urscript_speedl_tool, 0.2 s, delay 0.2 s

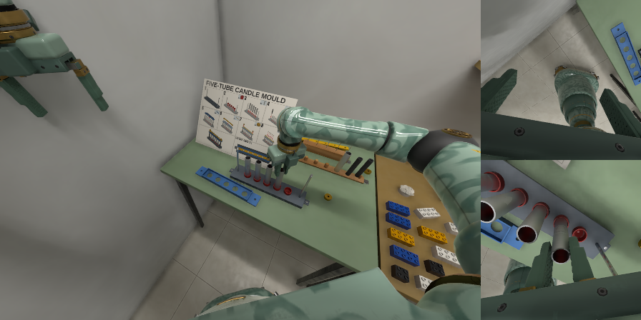R 147 455 356, 2 100 -1, 95 -2 31, 22. L -362 177 313, -1 100 0, 98 1 21, 110. Base. Camera 1379, 0 74 67, 100 0 0

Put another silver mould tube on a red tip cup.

speedl(in_tool([0.000, 0.000, 0.013, 0.00, 0.00, 0.00]), a=5) # right
rq_move(225) # right
speedl(in_tool([0.000, 0.000, 0.000, 0.00, 0.00, 0.00]), a=5) # left
rq_move(0) # left
set_base([0.000, 0.000, 0.00])
